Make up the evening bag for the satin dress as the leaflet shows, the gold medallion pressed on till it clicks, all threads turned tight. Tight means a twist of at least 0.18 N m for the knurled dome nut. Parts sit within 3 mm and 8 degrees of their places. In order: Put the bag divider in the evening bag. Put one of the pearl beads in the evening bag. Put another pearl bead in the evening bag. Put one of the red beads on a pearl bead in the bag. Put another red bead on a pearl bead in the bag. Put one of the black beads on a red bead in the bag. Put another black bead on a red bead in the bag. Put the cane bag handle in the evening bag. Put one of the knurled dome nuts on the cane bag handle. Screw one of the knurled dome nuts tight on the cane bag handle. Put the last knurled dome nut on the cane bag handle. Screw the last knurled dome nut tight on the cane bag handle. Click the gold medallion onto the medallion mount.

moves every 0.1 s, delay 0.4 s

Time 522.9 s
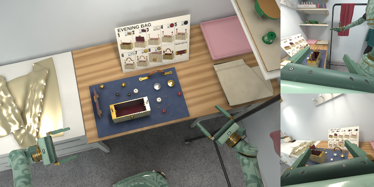C572 R576755309434507575575500566110e601714207 L432760281595507531529521406110e413709220

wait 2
L499501500501500502500
L497502499502501504500
L495504498504502507500
L494506499505503509500
L492508499507504512500
L489510498509505515500
L486512497510507518500
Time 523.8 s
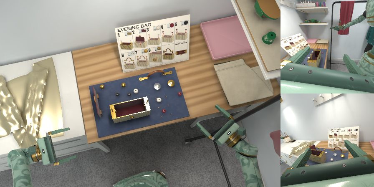C572 R576756310434507575575500566110e601714208 L431760280595511530527524407110e413709219

L483513497512509521500
L481513498514510523500
L477515498516512526500
L474515498517515527500e489498491
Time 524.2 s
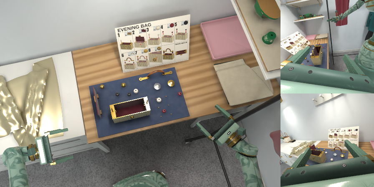C572 R576756310434507575575500566110e601714208 L427764280593525526515538409110e411709218

L470515499518518530500e487496491
L467513501519521532500e488497489
L465510502521525533500e489498487
L462507505522529535500e488498486
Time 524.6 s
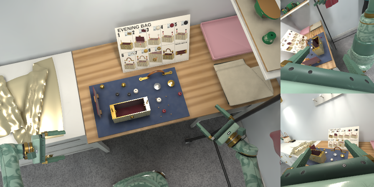C572 R576756310434507575575500566110e601714208 L419770279584551519484557419110e409709215

L461503508522533537500e487497486
L461497511522537538500e487496485
L462490516523540540500e486494483
L466483523524539540500e483491481
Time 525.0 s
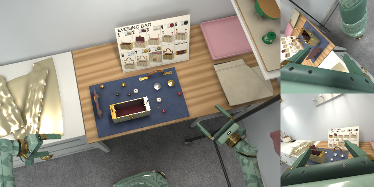C572 R576756310434507575575500566110e601714208 L405775280558580515434557450110e403707211

L476480526523528533500e480488482
L489483523522512519500e480486483
L496487518521500506500e480484484
L499490512520494497500e480482485
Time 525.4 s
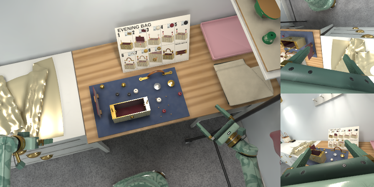C572 R576756310434507575575500566110e601714207 L388773286517596524402515511110e398705205

L500491506519492492500e481481485
L500490501519492489500e481480484
L500486499519492487500e482479485
L501477502521492486500e484479487
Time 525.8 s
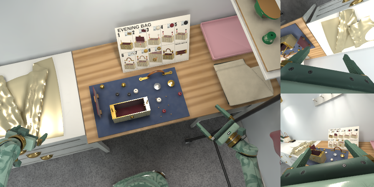C572 R576756310434507575575500566110e601714208 L384766295500585553404485524110e388698197

L504461512525494484500e486479492
L513441524529500484500
L525421532532510487500e490481504
L536411531532520497500e491480510
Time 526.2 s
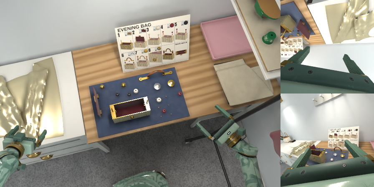C572 R576756310434507575575500566110e601714207 L384761295505570572401494512110e382692192

L543413524530527511500e492480513
L547419517529530523500e493480515
L548427508529530531500e494480515
L546438500528528533500e495480513
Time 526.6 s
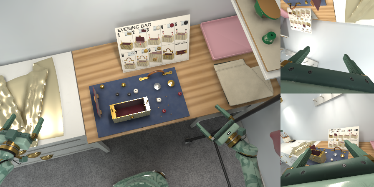C572 R576756309434507575575500566110e601714207 L392735305520533592402507519110e377684190

L544447493527528534500e495480512
L539458488525527534500e496481511
L534467485523526535500e496479510
L528475483522524536500e496477508
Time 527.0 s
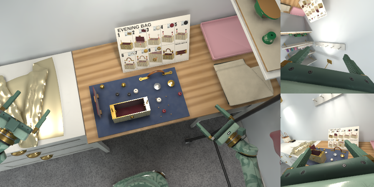C572 R576756310434507575575500566110e601714208 L411703311552509585424460551110e374676196

L521483483521523536500e497479507
L513489485519521535500e498481507
L506493487517519534500e498480506
L499496489515516534500e498480504
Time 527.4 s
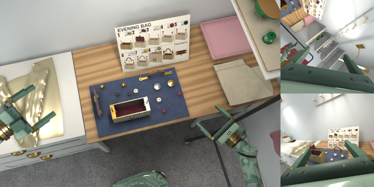C572 R576756310434507575575500566110e601714207 L427687305576515564476416549110e372667200

L492498491513514533500e498481501
L488498494512512532500e499483502
L484497497511510531500
L480495499511508529500
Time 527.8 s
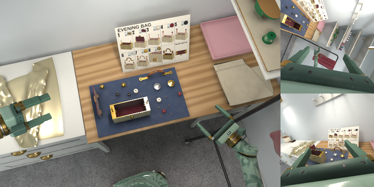C572 R576756310434507575575500566110e601714208 L432684299578540548532409524110e371659202

L478493501510507528500
L477491502509505526500
L477490503508504524500
L478488503507502522500
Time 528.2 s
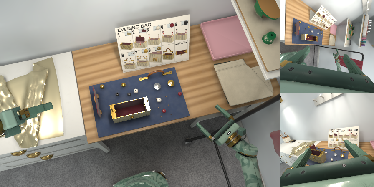C572 R576756310434507575575500566110e601714208 L426683296561565546572431501110e371652203

L479488504506501520500
L480487504505501518500
L482488503505501515500
L485488502505500513500e500498499
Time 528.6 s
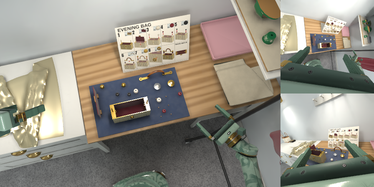C572 R576756310434507575575500566110e601714208 L416679297538577552592462488110e370645202

L487489502504499511500e500498499
L490491502503499509500
L493492501502500506500
L495495500501500504500
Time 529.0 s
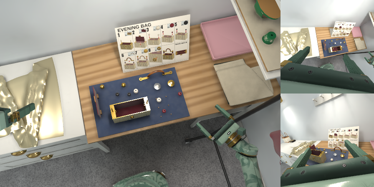C572 R576756310434507575575500566110e601714208 L408674299520579558598487485110e370641201

hold
hold
hold
R499499500
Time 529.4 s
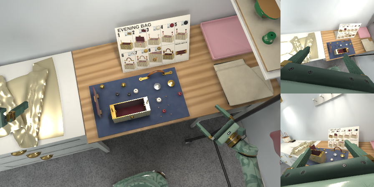C572 R576756310434507575575500566110e601714207 L405670299510579561599499485110e371640201

R495496503500498501500
R487492508500496502500
R478486514501493503500
R470479518501490504500
R461473522500487505500e500502528
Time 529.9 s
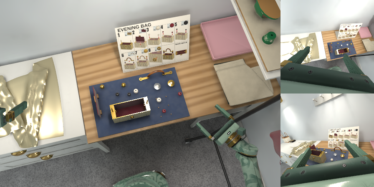C572 R576755310434507575575500566110e601714207 L404670299509579561599500485110e371640201

R454468523500484505500e499502533
R449462522500481504500e501499539
R446457520499479502500e503495543
R445453517498478500500e503491547 L500499500
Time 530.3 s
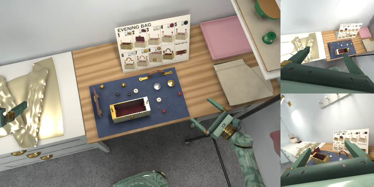C572 R566749316425502567567503574110e602714213 L404670299509579561599500485110e371640201

R447451512497478497500e504486549
R450451508496478494500e505481551
R454452504496479490500e505475552
R462457500496482486500
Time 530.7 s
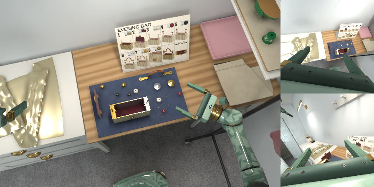C572 R544732325410499544544507590110e602714229 L404670300509579561599500485110e371640201

R471460498495485482500
R480464498495489479500
R490469500495494477500e511455537
R500473502496500475500e513451531
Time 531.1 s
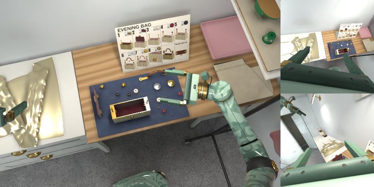C572 R523713328402510515516509598110e603707250 L404670300509579561599500485110e371640201

R510475505496505475500e515449524
R519477508497510476500e515450517
R526478510498515478500e516453509
R532478512499519480500e516456503
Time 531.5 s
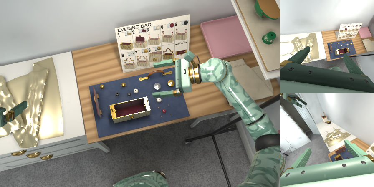C572 R516699328408540500506514599110e607691268 L404670300509579561599500485110e371640201

R536478513499521483500e516459498
R539479512500523486500e516463493
R540479512501524489500e515467490
R540480510501524492500e515473487
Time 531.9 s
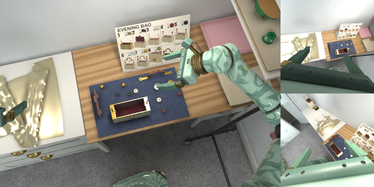C572 R524689332428568512527513595110e613671275 L404670300509579561599500485110e371640201

R538480508502524494500e514478486
R536482505502522496500e513484485
R533484504502520498500e511487485 Le500499499
R528487503502518500500e509491486
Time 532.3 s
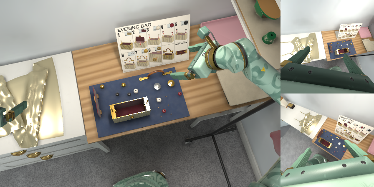C572 R540681337449580533559505581110e620655272 L404670300510579561599500485110e371639201

R524489502502516500500e507494488
R519491501501512500500e505495490
R515493500501509501500e505497491
R509495500501506501500e503498494
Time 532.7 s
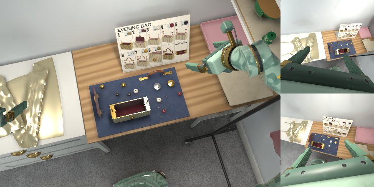C572 R555674339465580548581500559110e625648266 L404670300510578561599500485110e371639201

R505498500
R501499500500501500500
hold
hold
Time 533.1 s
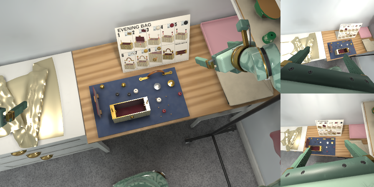C572 R562671340473579555590500544110e628646262 L404670300509579561599500485110e371639201

R500500499
hold
hold
R500499499
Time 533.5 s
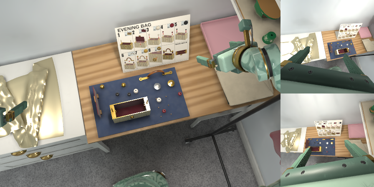C572 R563670340474579556591500542110e628645261 L404670300509579561599500485110e371639201

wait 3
R501500499 L500500500
R501503499 L500502500e500507502
R500506499e500507500 L500506500e500511501
R500509500e499512501 L500510499e499515501
R500512500e499516501 L500513499e499518500
R500516500e500518501 L500516500e500519501
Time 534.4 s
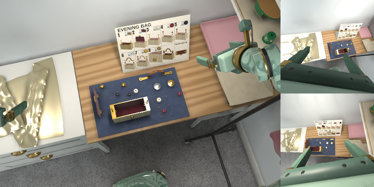C572 R563670339474579556591500543110e629645261 L404670300509579561599500485110e371639201

R500519499e500522501 L500519500e500523501
R500521499e500524501 L501521500e500526501
R500525500e500526501 L501525499e500528501
R500527500e500526500 L500527500e499529500
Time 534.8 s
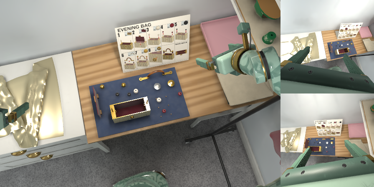C572 R563674339474579556591500543110e629650261 L404674300510578561599500485110e370645201

R500530500e500527500 L500530500e499530500
R500527500e500526500 L500528500e499529500
R500524499e500525500 L500524499e499527500
R500522499e500524500 L500522499e499525500
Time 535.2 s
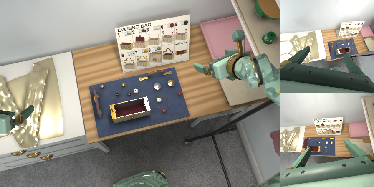C572 R563683339474579556590500543110e629659261 L404683300509579561599500485110e370656202

R500523499e500525501 L500523499e500525500
R500523500e500525501 L500523500e500526501
R500523500e500524501 L500523500e499526501
R500523500e500524501 L500523500e499525501
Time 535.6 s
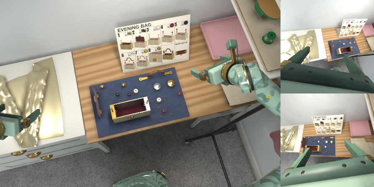C572 R563695340474579556591500543110e629670261 L404695300509578561599500485110e370668202

R500524500e500525501 L500523500e499526501
R500524499e500525501 L500524500e499526501
R500524499e500524501 L500524500e499526501
R500524500e500524501 L500524500e499526500
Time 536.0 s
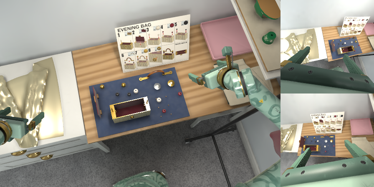C572 R563705340474579556591500543110e629681261 L404705300509578561599500485110e370678202

R500524500e500524501 L500524499e499526501
R500523500e500524501 L500523499e499526501
R500523500e500524501 L500523500e499525501
R500523500e500524501 L500524500e499525501
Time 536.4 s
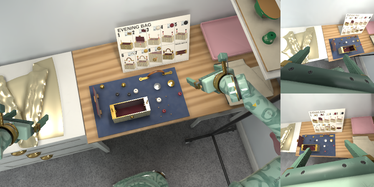C572 R563715339474579556590500543110e629691261 L404715300509579561599500485110e370689203

R501523499e500524501 L500523500e499525501
R501522499e500523501 L500522500e499525501
R500521500e500521501 L500521500e499524502
R499521500e500520502 L500521499e499523501
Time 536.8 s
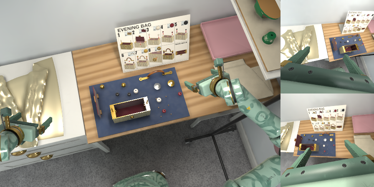C572 R563725340474579556590500543110e629701262 L404725300509578561599500485110e369700203

R500519500e500519501 L500519500e499521501
R500519500e500518501 L500519500e499520502
R500517500e500517501 L501517500e499519502
R500517499e500517501 L501517499e498519501
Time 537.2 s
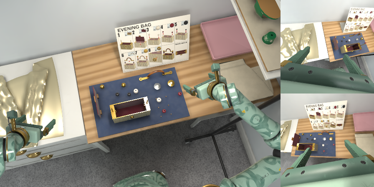C572 R563735340474579556591500542110e629711262 L404735300509579561599500485110e369710204

R500519499e500519501 L500518499e498521501
R500521500e500521501 L500522500e498524502
R500523500e500521501 L500523500e498525502
R500523500e500521501 L500523500e498525502
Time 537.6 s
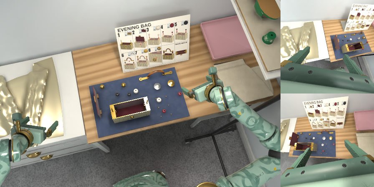C572 R563742340474579556590500543110e629718262 L404743300509579561599500485110e368719204

R501521499e500521501 L500521499e498524502
R501521499e500521501 L500522499e498525502
R500522499e500521501 L500522500e498526502
R499522500e500520501 L500522500e498526503
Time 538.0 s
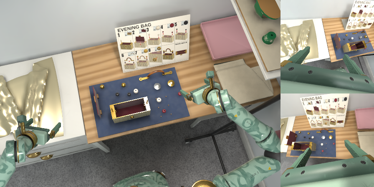C572 R563751340474579556591500543110e629727262 L404751300509579561599500485110e367728205

R500521500e500519500 L500520500e498524503
R501517499e500519501 L500517499e498523503
R501514499e500517501 L500514499e498521503
R500511499e500512501 L500511499e498516502
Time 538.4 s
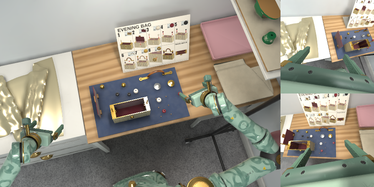C572 R563761340474579556591500542110e630736262 L404761300509579561599500485110e366739206

R500508499e500506500 L500507499e499511501
L500504499e500507502
hold
hold
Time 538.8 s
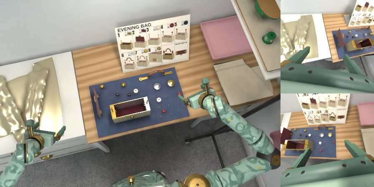C572 R563768340474579556591500543110e630744262 L404768300509579561599500485110e365749207

hold
hold
hold
R500505500e500502500 L500505500e500508501
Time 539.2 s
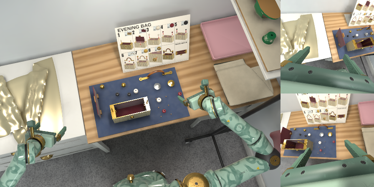C572 R563770339474579556591500543110e630745262 L404770300509578561599500485110e365752207

R500514501e500507500 L500514500e499519503
R500523501e500509499 L500523501e498527504
R500528501499500500500e500509497 L500527501e498530504
R500524500e500506496 L500524501e498528504
R500519499e500503495 L500520499e498526503
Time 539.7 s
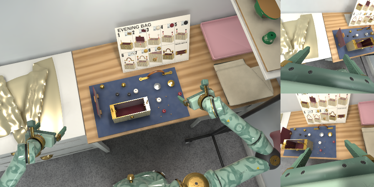C572 R563771339474579556590500543110e630746262 L404771300509579561599500485110e365753207

R500515498501500500500e499500494 L500516498e498523503
R501508498e498497493 L500509498e498519504
Re499495494 L501502499
hold
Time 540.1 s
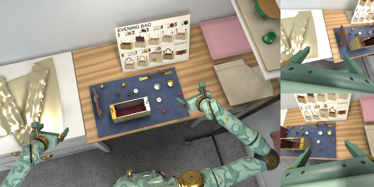C572 R563781340474579555591500543110e630749261 L404781300509579561599500485110e364764209

hold
L500501499
hold
B502496502
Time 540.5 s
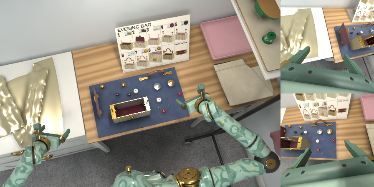C572 R563785339474579556591500542110e630748259 L404786300509579561599500485110e363772211

B507486508
B514473515
B520464520
B522460523
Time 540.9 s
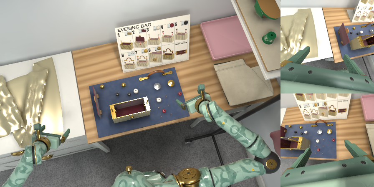C572 R563785339474579556590500543110e630748259 L404785300509579561599500485110e364772211

B521460523
R499499499 B517468518
B510480511
hold
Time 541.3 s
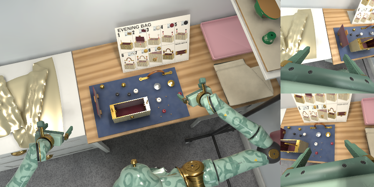C572 R566785349472579555589500546110e635748271 L408785304507578562599500489110e371772213

hold
hold
hold
hold
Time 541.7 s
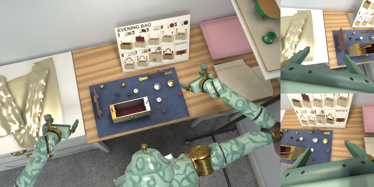C572 R568786364469579553586500550110e641748289 L413785310504579562600500494110e380772217

hold
hold
L506502507498498500460
L512506515495497500460
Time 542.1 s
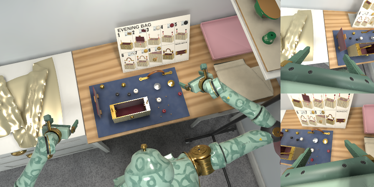C572 R568785363469579553586500551110e641748289 L413785309504579562600500494110e381772217

L520510526492495500460
L525513533490493499460
L529514538489491499500
L531515539488491499500
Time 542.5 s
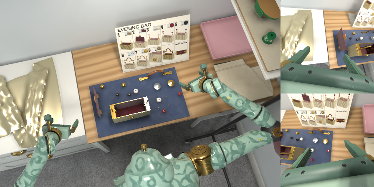C572 R567785363469579553586500551110e641748289 L414786310503579561600500495105e381772219

L533516540488491500500
L533516540488491500500
L531515538489491499500e536485550
L527514534490492499500
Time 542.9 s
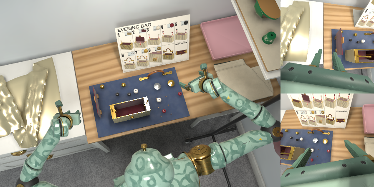C572 R568785363469579553586500550110e641748289 L423791323499587550600498505034e386772241

L518515523494495500500
L509516511498497500500e512499512
L502511503e502499502
hold
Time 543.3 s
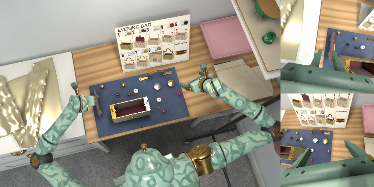C572 R568785363469579553586500550110e641748289 L436798340495594533598499518034e399768265

hold
hold
hold
hold
